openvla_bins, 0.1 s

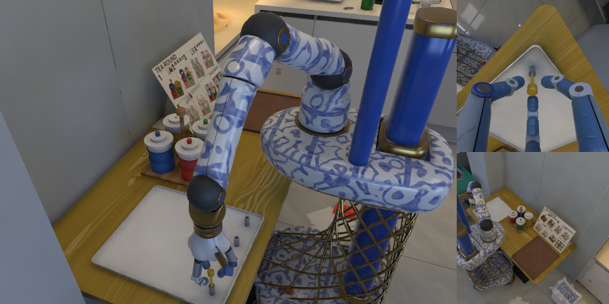R -41 278 859, 0 80 60, -100 -3 5, 30, tips 0 -23 147, 20 11 147, -20 11 147. Base. Camera 1558, -1 -80 -60

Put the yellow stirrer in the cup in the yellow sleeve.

128 128 128 128 128 128 35 128 129 128 127 127 128 129 127 128 128 128 128
